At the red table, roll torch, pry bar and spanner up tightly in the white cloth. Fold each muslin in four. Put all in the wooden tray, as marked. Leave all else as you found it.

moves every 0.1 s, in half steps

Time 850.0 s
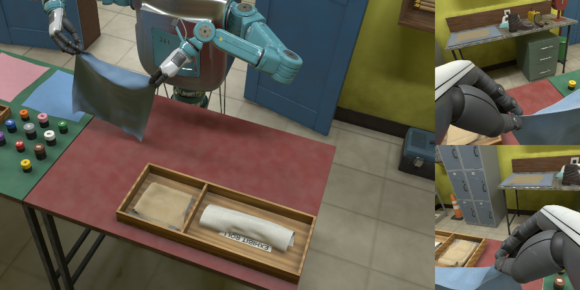C545 R404727579570567476468500405000t515544623i521554625m504554625e349727673 L465740560446583513531505595000t515461625i523450626m505451626e567728572

R493534529499488496500 L497480518499510480500
R494534528499488496500 L495480517498510481500
R496530524497492497500 L497484515497510484500
R497522518499494498500 L497488513498508488500
R499512511 L498492507499504493500
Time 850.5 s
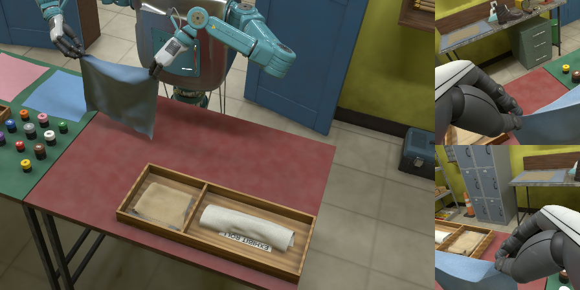C545 R403735586574565481476500403000t515544623i521554625m504554625e349730683 L465736564461591516540501592000t515461625i523450626m505451626e561722570

hold
L500500500
hold
hold
hold
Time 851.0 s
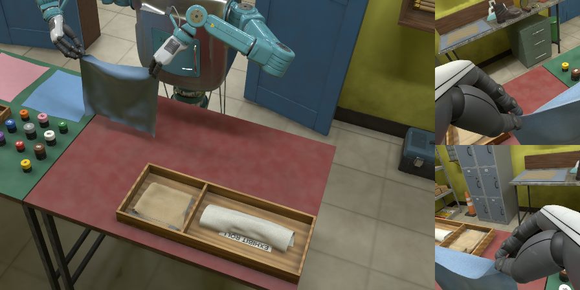C545 R403735587574565482476500403000t515544623i521554625m504554625e349730683 L465735565462591516540500592000t515461625i523450626m505451626e560721570

hold
hold
hold
hold
hold
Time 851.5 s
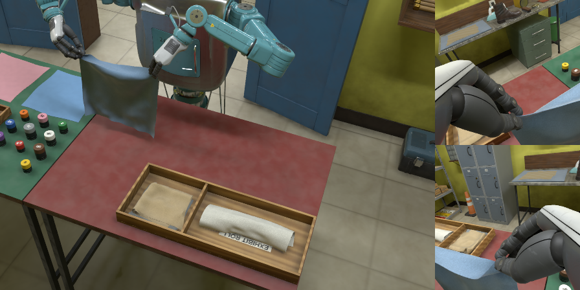C545 R403735587574565482476500403000t515544623i521554625m504554625e349730683 L465735565462591516540500592000t515461625i523450626m505451626e560721570

hold
hold
hold
hold
hold
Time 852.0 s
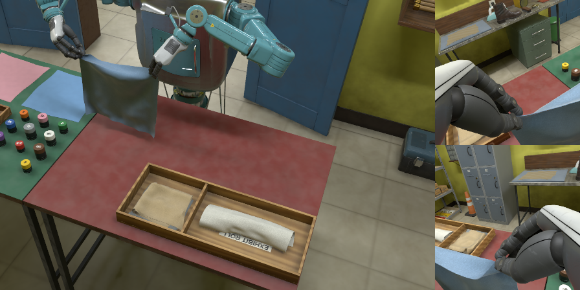C545 R403735587574565482476500403000t515544623i521554625m504554625e349730683 L465735565462591516540500592000t515461625i523450626m505451626e560721570

hold
hold
hold
hold
hold
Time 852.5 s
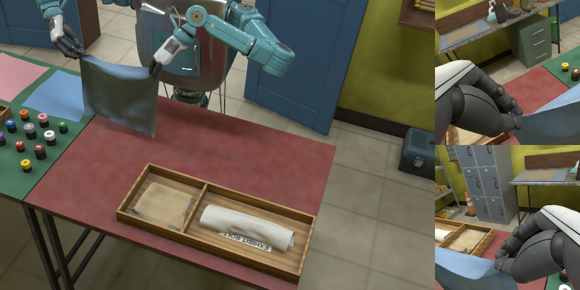C545 R403735587574565482476500403000t515544623i521554625m504554625e349730683 L465735565462591516540500592000t515461625i523450626m505451626e560721570

hold
hold
hold
hold
hold
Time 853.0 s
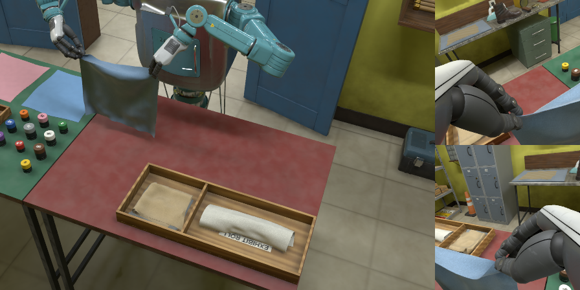C545 R403735587574565482476500403000t515544623i521554625m504554625e349730683 L465735565462591516540500592000t515461625i523450626m505451626e560721570

hold
hold
hold
hold
R499508498 L502506499
R497516497499500498500 L502514496
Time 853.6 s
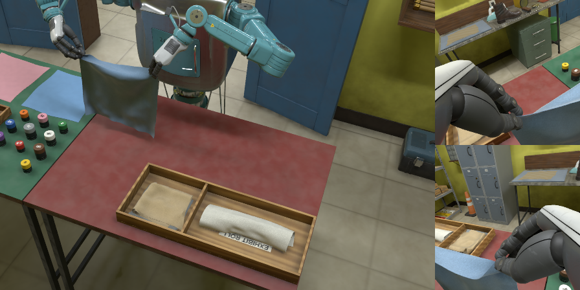C545 R403736587574565482476500403000t515544623i521554625m504554625e349730683 L465736565462591516540500592000t515461625i523450626m505451626e560721570

R497524497 L503520495
R497526497 L505522493e511506504
R496526495 L504524492
R495526491502500499500 L501522489502500499500
R493526485 L497522484
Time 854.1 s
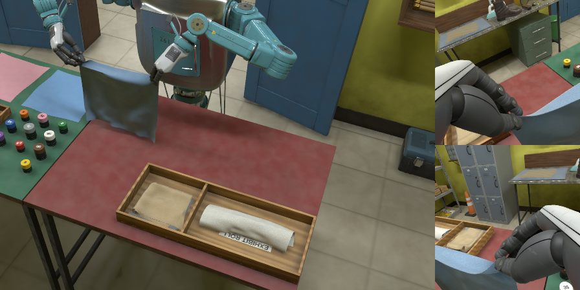C545 R402742585575564482476500403000t515544623i521554625m504554625e349732684 L466742563463591517540500592000t515461625i523450626m505451626e562724571

R492522478503500500500 L494520479504500499500
R491520476504500499500 L491520476
R490518475 L491518473503500500500
R491518473503500497500e501502476 L490518472503500497500
R490520472504500499500 L490520472503500497500
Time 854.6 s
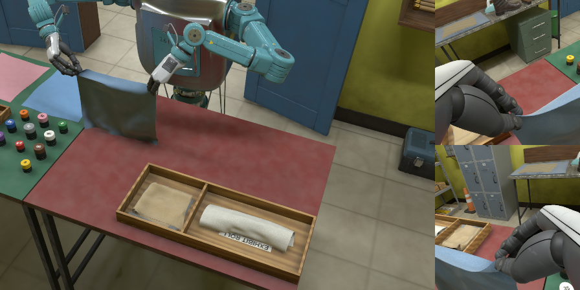C545 R400748579576563484477504403000t515544623i521554625m504554625e349734679 L463747556464591520540496591000t515461625i523450626m505451626e561727570

R490520472 L490520472
R490520472503502500500 L489520470503500500500
R489522470504502499500 L489522470504500499500
R488524469 L489524470
R489528470502500499500 L490526469502498499500
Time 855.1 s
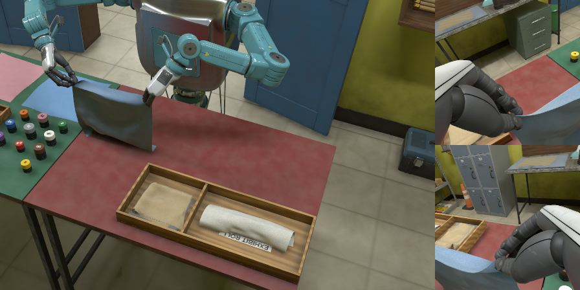C545 R397753571576563486476507403000t515544623i521554625m504554625e350736672 L461752549465591522540493591000t515461625i523450626m505451626e557730569

R489528470 L490530469
R488530469502500499500 L489532470502500499500
R489534468 L489532468
R489534468 L489532468
R488534469 L488534469501500502500e487510497
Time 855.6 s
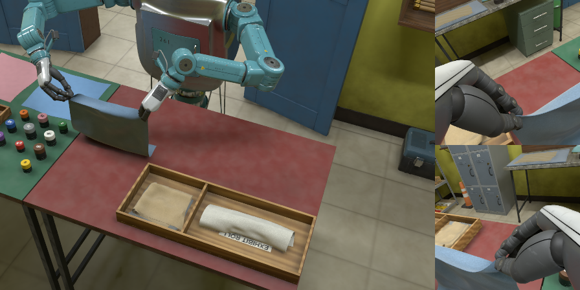C545 R394762563577563487477508403000t515544623i521554625m504554625e352740664 L458761540466591524540492591000t515461625i523450626m505451626e554734568

R488534469501500502500 L488536469
R489536468 L489536468
R489538468 L489538468
R488538469500502500500 L489538468
R488538469e513512472 L489538468
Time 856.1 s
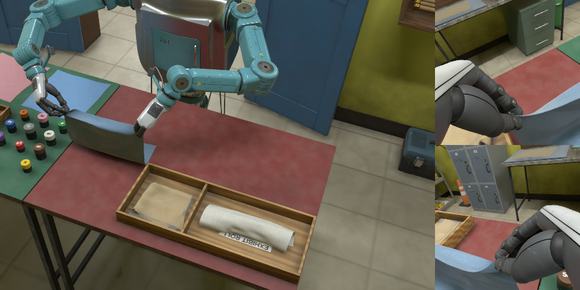C545 R391771554577563487477509403000t515544623i521554625m504554625e355745657 L455770532465590524540491591000t515461625i523450626m505451626e550738568

R489536468 L488536469
R489534468 L488534469
R489534468 L488534469
R488534469498500501500 L489534468497498500500
R489532470 L489532468
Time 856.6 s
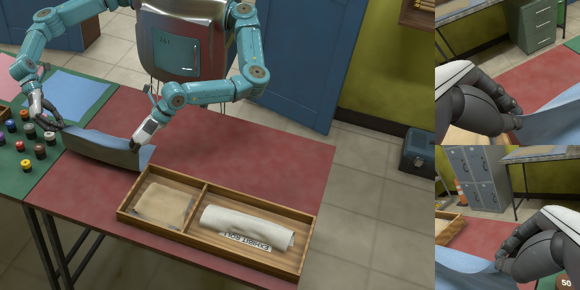C545 R388781546577563487477508403000t515544623i521554625m504554625e360749648 L452780523465591524540491591000t515461625i523450626m505451626e543742568

R489532470498500501500 L490530469497500500500
R489530468 L489530470498500501500
R490528469496502501500 L489528470497500503500
R491524473 L490524472
R491520476497500503500 L491520476496500501500
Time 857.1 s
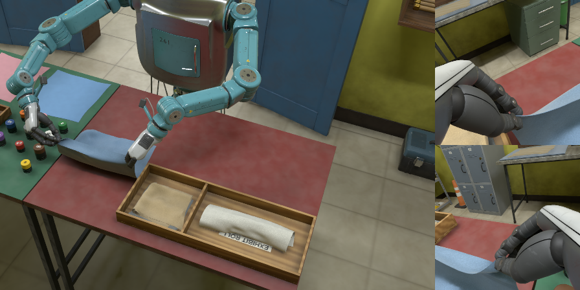C545 R386788538576563485476506403000t515544623i521554625m504554625e367753639 L449787515464591522540493591000t515461625i523450626m505451626e537745568

R491516476497500503500 L492516478494500502500
R492514481496500501500 L494514479
R493512485 L495512484
R495508491
R499502496 L500502497497498500500
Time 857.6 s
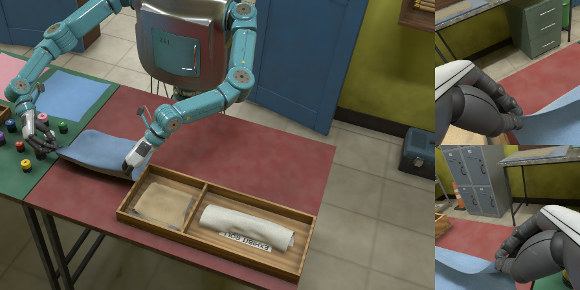C545 R384792533576563484477504403000t515544623i521554625m504554625e373754633 L447791511464591520540496591000t515461625i523450626m505451626e532747568

L502500499
L500500500500500500500
hold
hold
hold
hold
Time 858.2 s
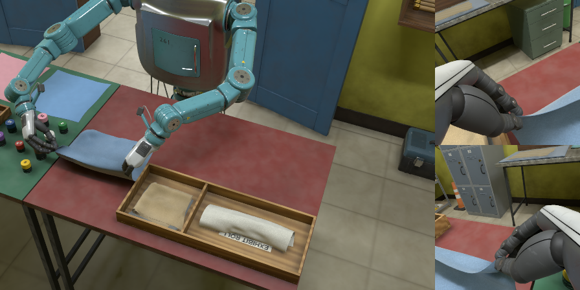C545 R384792533576563484477504403000t515544623i521554625m504554625e373754633 L447791511464591520540496592000t515461625i523450626m505451626e532747569

R503488510 L503488510
R506476521 L508476519e526484497
R508464529501500502500 L513466528
R512458534503500500500 L514460533
R515456537e458476547 L515460537
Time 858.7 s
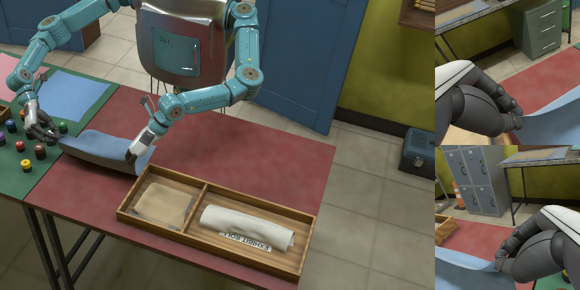C545 R386784540575564485476505403000t515544623i521554625m504554625e366752641 L450783517463591519540497592000t515461625i523450626m505451626e539744568

R514454540503500497500 L513454538
R513452541 L514454540
R514452540503500500500 L517454540502502499500
R515452541504500499500 L517454543503502497500
R515452544506498498500 L515452544
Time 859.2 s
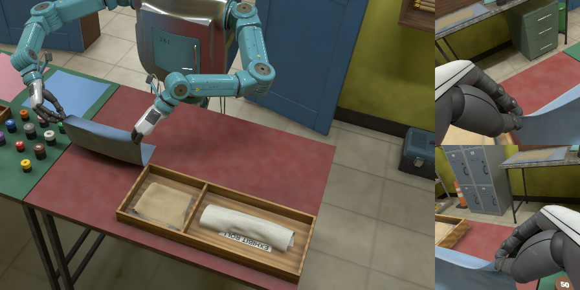C545 R390771551576564486476508403000t515544623i521554625m504554625e357745653 L454771528464591520540496591000t515461625i523450626m505451626e548739568

R516452546506498498500 L516452546504500499500
R516452546 L518452545504500499500
R516452546506500498500 L516454546504500499500e521472501
R516454546506500498500 L516454546503500497500
R515456544506498498500 L515456544503500497500
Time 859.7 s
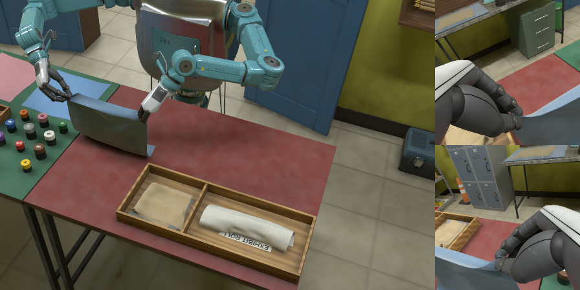C545 R394759563577563489476512404000t515544623i521554625m504554625e352739662 L458759540465591522540493592000t515461625i523450626m505451626e554733568

R515460541505498496500 L515456541504500499500
R515464541505500496500 L515460541504502499500
R514466540506500498500e493478529 L514462540504502499500
R514468540506498498500e494478525 L513462538503500497500
R515470537506498498500 L513464538503500497500
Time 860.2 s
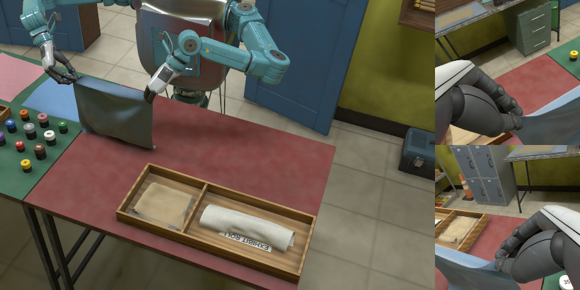C545 R398750574578562492477517404000t515544623i521554625m504554625e350734670 L462748551466591525540490591000t515461625i523450626m505451626e557727569

R515472537506500498500 L513468538504500499500
R513474536506500498500 L513470536504500499500
R512480534506498498500 L512474534506500498500
R511486532506498498500 L511478532
R511490530506500498500 L511484530503502497500
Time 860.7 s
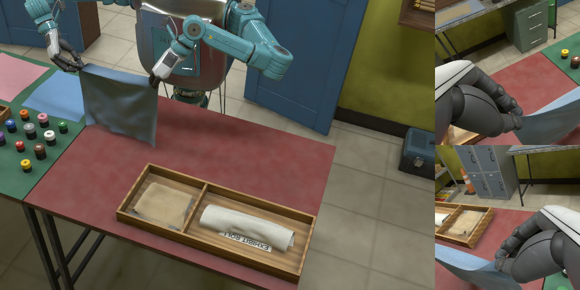C545 R402744583579561495477523405000t515544623i521554625m504554625e349731676 L465741561467590528539487591000t515461625i523450626m505451626e559724570

R511492530507500497500 L511486530503502497500
R510494528507500497500 L510486528504500499500
R509494527506500498500 L510488528506500498500
R510496525507498499500 L509490527
R510498525507498499500 L509494524504500499500
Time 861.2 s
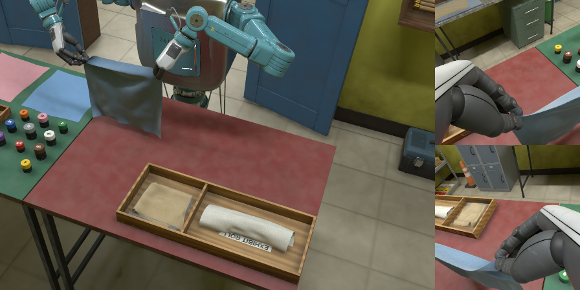C545 R405743591580560499478529407000t515544623i521554625m504554625e349730680 L468738568468590531540483590000t515461625i523450626m505451626e560721570

R509500524506500498500 L509498524
R508502522 L508500522503500497500
R506502521504500499500 L508500522
R506502521506500498500 L508500519503500500500e508494504
R508502519 L508500519503500500500e508492504
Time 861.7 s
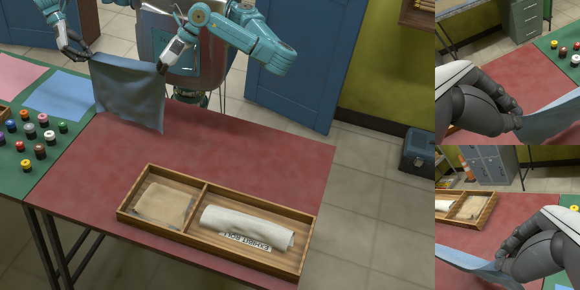C545 R407743597581558501478533408000t515544623i521554625m504554625e349730684 L470738574469589533539480590000t515461625i523450626m505451626e562720571

R508502519504500499500 L508500519504500499500
R505502516 L505502516
R503502513503498497500 L504500512
R503500507 L503500507
hold
